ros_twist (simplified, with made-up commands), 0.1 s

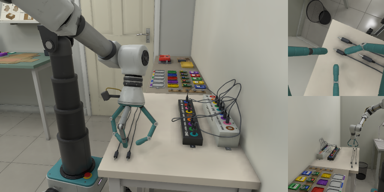R 429 -323 27, 1 -34 -94, -3 94 -34, 47, tips 0 -30 168, 25 15 167, -26 15 168. Base. Camera 611 -817 426, -23 90 -38, 97 25 0

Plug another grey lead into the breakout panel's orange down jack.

twist: {linear: {x: 0.003, y: 0.011, z: -0.023}, angular: {x: 0.00, y: 0.00, z: 0.00}}
gripper: {position: 0.047}
thumb: {thumb_x: 0.000, thumb_y: 0.000, thumb_z: 0.000}
index: {index_x: 0.000, index_y: 0.000, index_z: 0.000}
middle: {middle_x: 0.000, middle_y: 0.000, middle_z: 0.000}
cmd_vel: {linear: {x: 0.000, y: 0.000}, angular: {z: 0.00}}
